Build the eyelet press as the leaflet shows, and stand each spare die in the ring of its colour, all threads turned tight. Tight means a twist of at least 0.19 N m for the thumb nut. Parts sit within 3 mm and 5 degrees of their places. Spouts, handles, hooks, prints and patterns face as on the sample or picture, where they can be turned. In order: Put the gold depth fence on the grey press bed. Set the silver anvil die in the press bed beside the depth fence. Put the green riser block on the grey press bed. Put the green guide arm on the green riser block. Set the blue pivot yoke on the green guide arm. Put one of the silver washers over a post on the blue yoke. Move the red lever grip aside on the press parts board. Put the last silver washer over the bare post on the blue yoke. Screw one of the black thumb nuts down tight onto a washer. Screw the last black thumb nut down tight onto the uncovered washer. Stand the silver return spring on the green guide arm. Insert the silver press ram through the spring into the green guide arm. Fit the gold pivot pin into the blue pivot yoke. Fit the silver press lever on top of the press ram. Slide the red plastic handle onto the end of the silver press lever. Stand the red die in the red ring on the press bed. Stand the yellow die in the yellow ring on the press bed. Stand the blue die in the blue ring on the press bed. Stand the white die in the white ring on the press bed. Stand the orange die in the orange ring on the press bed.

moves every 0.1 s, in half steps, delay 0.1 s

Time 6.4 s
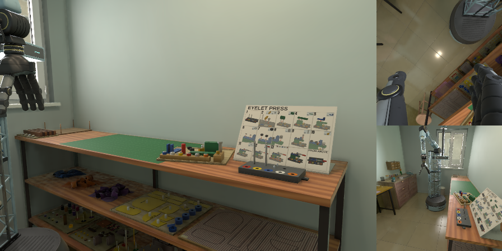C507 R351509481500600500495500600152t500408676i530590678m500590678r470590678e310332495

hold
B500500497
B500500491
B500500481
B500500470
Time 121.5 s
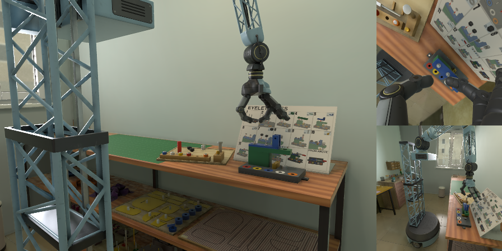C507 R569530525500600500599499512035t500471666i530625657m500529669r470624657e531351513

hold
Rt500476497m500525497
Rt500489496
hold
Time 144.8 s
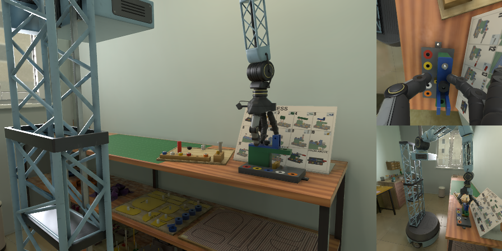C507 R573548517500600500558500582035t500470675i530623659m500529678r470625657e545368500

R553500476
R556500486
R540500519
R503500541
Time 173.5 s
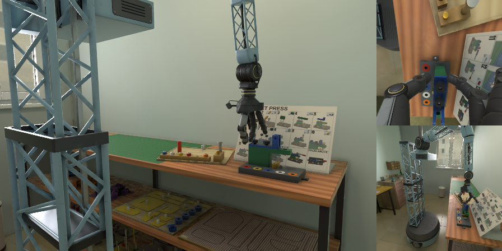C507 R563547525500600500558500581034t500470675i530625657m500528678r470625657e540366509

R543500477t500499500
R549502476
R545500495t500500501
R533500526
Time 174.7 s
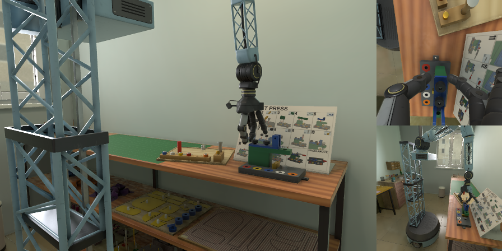C507 R562547527500600500558500581035t500470675i530625657m500529678r470625657e539366511

R543502477t500499500
R549502476m500498500
R545500495
R533498526
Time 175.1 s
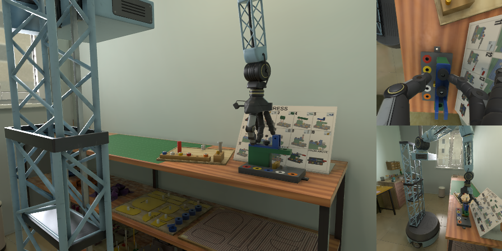C507 R571548522499600500558501581036t500469675i530625657m500529678r470625657e543367504

R503500543
R473500541
R459500539
R461500544t500505500
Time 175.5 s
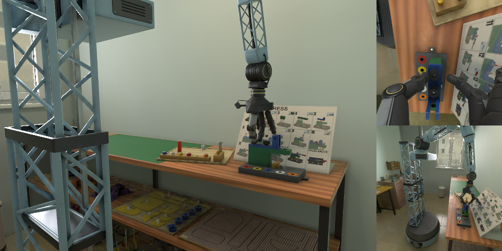C507 R569548529499600500558501581040t500464676i530625657m500528678r470625657e541368509

R476500513t500506500
R493500471500496500500t500506500
R510500453500468500500t500501500
R518498468500438500500
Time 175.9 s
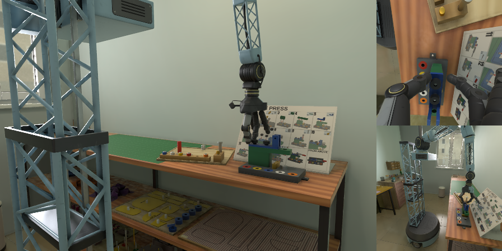C507 R567548528500600500555501583034t500470676i530625657m500528678r470625657e540367510

R511500489500420500500
R504500496500420500500
R500500498500448500500
hold
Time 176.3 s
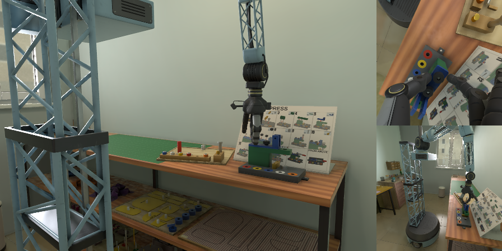C507 R569548525500600500502500600035t500469676i530625657m500528678r470625657e544367502

hold
hold
hold
hold
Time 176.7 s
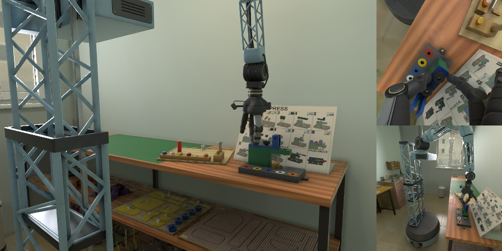C507 R569548526500600500501500600035t500469676i530625657m500528678r470625657e544367502

hold
R498498500
hold
hold
hold
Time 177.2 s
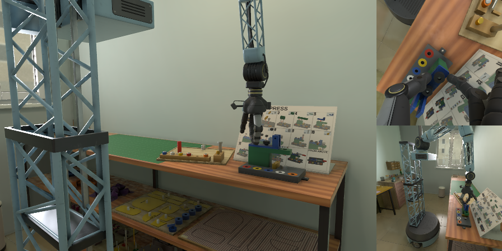C507 R569547525500600500501500600035t500469676i530625657m500528678r470625657e544367502

Rt500504500m500497500
Rt500506500m500495500
Rm500495500
Rt500506500m500495500
Rt500506500m500495500
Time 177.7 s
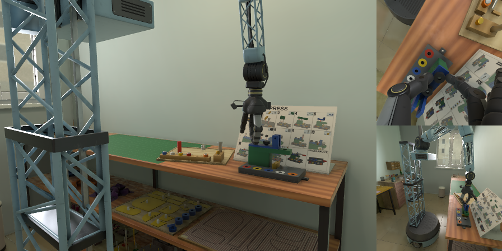C507 R568547525500600500501500600025t500475676i530625657m500523678r470625657e544367502

Rt500506500m500499500
Rt500506498i500499501m500491497r500499501
Rt500517492i500494505m500473488r500494505
Rt500527486i500493506m500457477r500493506
R500500500t500530485i500493506m500454474r500492506
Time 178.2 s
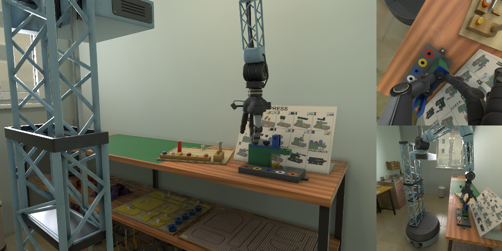C507 R568548525500600500501500600019t500478676i530622659m500521678r470622659e544367502

Rt500530485i500492506r500492506
Ri500492506r500492506
Ri500492506r500492505
Ri500492505r500492505
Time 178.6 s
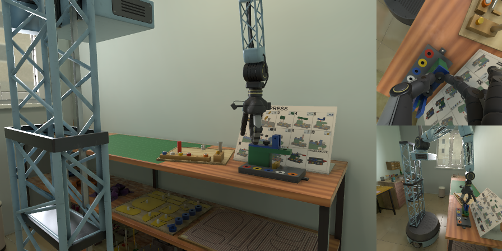C507 R568548525500600500502500600018t500479675i530612667m500521677r470611667e544367501

Ri500492505r500492505
R500498500500508500500i500494504r500492505
R500498500500526500500i500493504r500492505
R500498500500538500500i500495502r500492504
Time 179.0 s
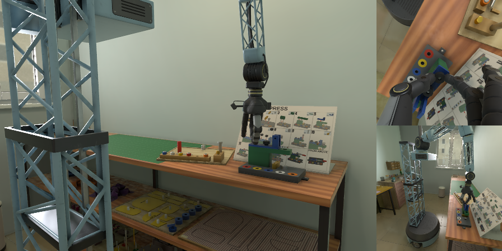C507 R568548525500600500510500600018t500479675i530604673m500521677r470602673e544367502

R500498500500542500500i500498501
R500498500500542500500i500498501
R500498500500544500500i500496502r500497501
R500498500500538500500i500497501
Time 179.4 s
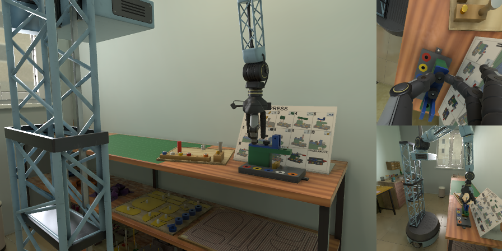C507 R568548525500600500535500594018t500479675i530600674m500521677r470596676e543367504

R500498500498528500500
R500498500498520500500i500498501
R500498500500516500500
R500500500500498500500
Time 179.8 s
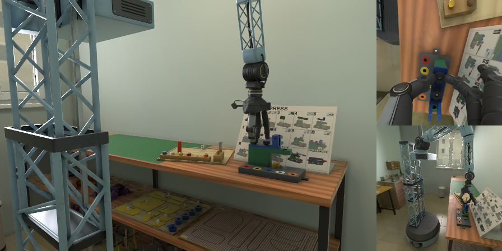C507 R568548525500600500552500586018t500479675i530597676m500521677r470594676e542367506

hold
hold
hold
hold
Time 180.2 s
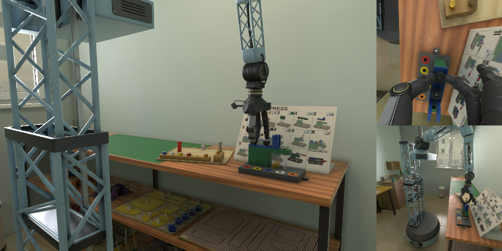C507 R568548525500600500549500587018t500479675i530595676m500521677r470594676e542367506

Rt500523490m500465483
R500498500t500508497m500487496
Rt500499500m500500501
R500498500m500501500
hold
Rt500500499m500500499
Rt500498499m500502499
Rt500493500i500510495m500506500r500510495
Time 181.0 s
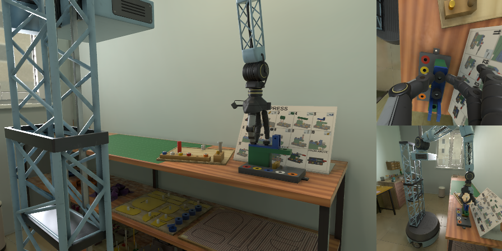C507 R568547525500600500550500587024t500476675i530595676m500524678r470594676e542367506

Rt500492500i500517490m500506500r500519489
Rt500494500i500517490m500504500r500520489
Rt500497500i500515490m500501500r500519487
Ri500514490r500512491
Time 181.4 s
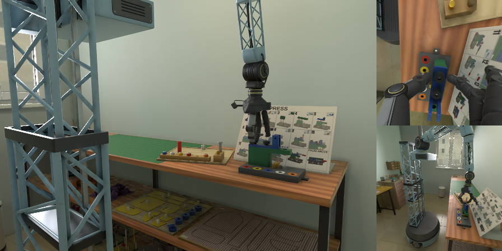C507 R568547525500600500550500587036t500469675i530614666m500529678r470616665e542367506

Ri500510492r500508493
Ri500506494r500505496
Ri500503497
R500498500i500503497
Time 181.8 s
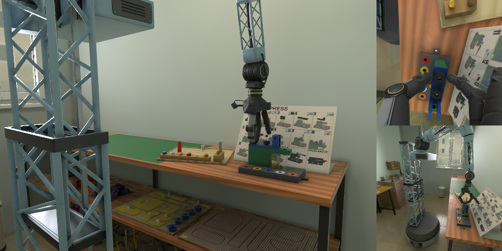C507 R568547525500600500550500587036t500469675i530622660m500529678r470624658e542367506

R500492500i500503497
R500482500
R505472495500498500500
R513466489500494500500i500503497
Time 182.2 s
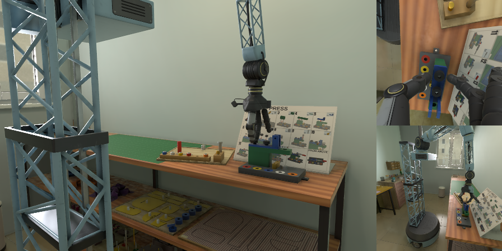C507 R569545525500600500550500587036t500469675i530620661m500529678r470624657e542365506

R526470481500488500500
R537480474500484500500i500503497
R540494472500484500500i500503497
R535504476500486500500i500503497
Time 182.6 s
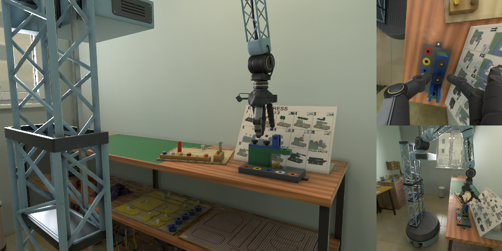C507 R576540520500600500540500591036t500469675i530618663m500529678r470624657e544361498

R522510482500490500500i500503497
R513510491500494500500
R504506496
hold
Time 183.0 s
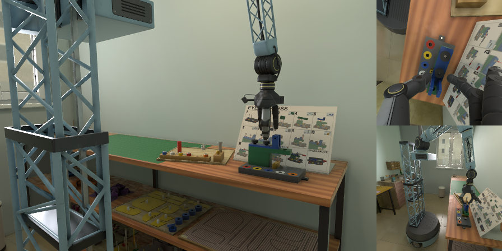C507 R579542518500600500536500593036t500469675i530616665m500529678r470624657e546364494

hold
R500502500i500506495
R500508500
R500514500
R500518502i500505496
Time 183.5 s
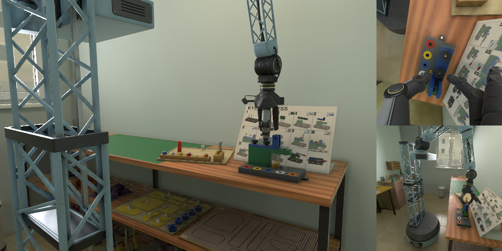C507 R579543518500600500536500593036t500469675i530618663m500529678r470624657e546364494

R498522502i500505496
R498522500i500505496
R500516500i500504496
R500510500
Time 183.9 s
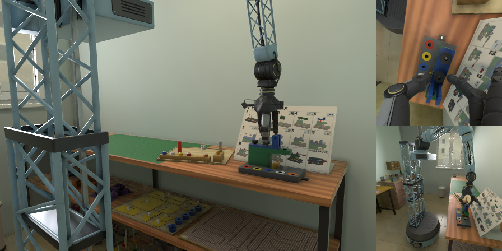C507 R579547518500600500536500593036t500469675i530623659m500529678r470624657e547368495

Ri500503497
hold
Ri500503497
Ri500504496
Rt500501500i500503497m500499500
Rt500504500m500496500
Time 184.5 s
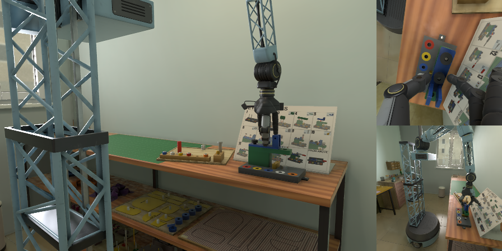C507 R579548518500600500536500593035t500469675i530621660m500528678r470624657e547369496

hold
Rt500504500m500496500
Rt500504500m500496500
Rt500504500m500496500
Rm500496500
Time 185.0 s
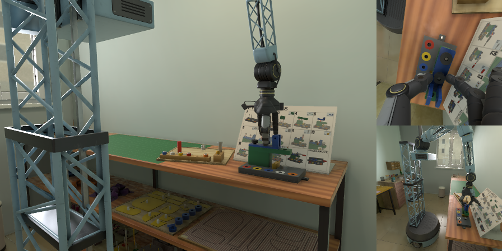C507 R579548518500600500536500593027t500474675i530621660m500524678r470624657e547369496

Rt500499500m500499500
Rt500510497i500502498m500483494r500498502
Rt500522491i500498501m500466484r500494505
Rt500530486i500495504m500456475r500493506
Ri500493505r500492506
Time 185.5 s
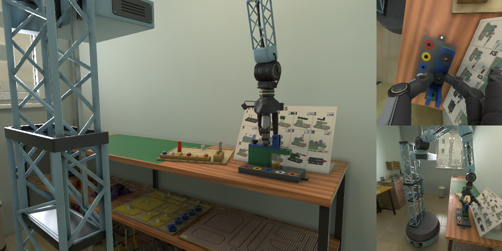C507 R579548518500600500536500593020t500477675i530616665m500520677r470620661e547369496

Rt500530486i500495504m500456475r500492506
Ri500497502r500492506
Rr500492505
Ri500499500r500492505
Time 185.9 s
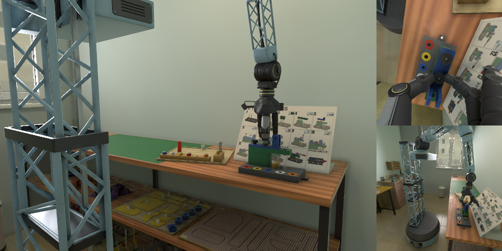C507 R579548518500600500535500594019t500477675i530607671m500520677r470610668e547369496

Ri500501499r500492505
R502498500500510500500r500492505
R502498500500526500500
R502498500500540500500
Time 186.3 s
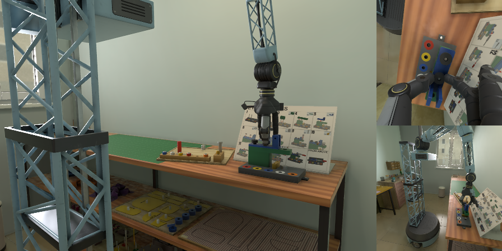C507 R579548518500600500540500592019t500477675i530603673m500520677r470602674e547369496

R502498498500544500500
R502498498500546500500
R500498498500546500500
R502498496500538500500
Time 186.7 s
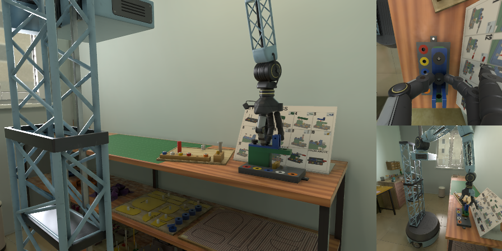C507 R579548519500600500565500576019t500478675i530603673m500520677r470600675e546369498

R502498496500528500500
R502498498500520500500
R500498498498518500500
R500500500500500500500
